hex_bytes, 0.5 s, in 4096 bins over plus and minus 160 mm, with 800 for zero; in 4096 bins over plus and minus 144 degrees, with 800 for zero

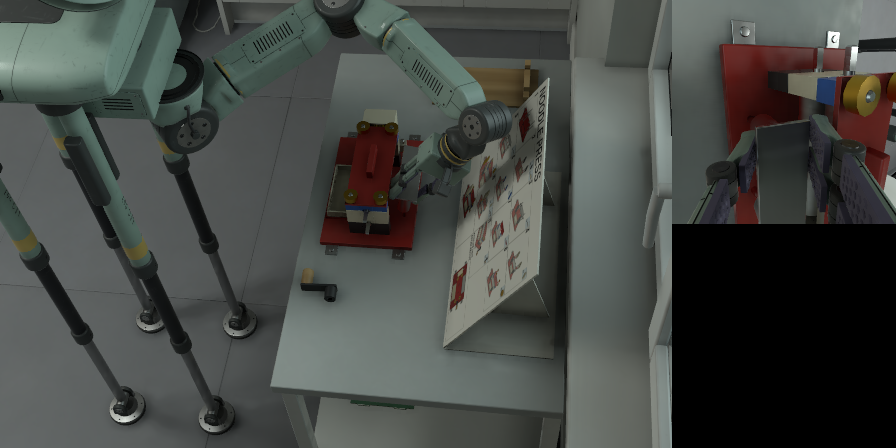R -21 1468 1158, -57 82 10, -81 -57 13, 37. Base. Camera 1560, -9 80 59, 99 11 0

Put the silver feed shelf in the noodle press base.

7F680585B83E7FF7FEC62800800800
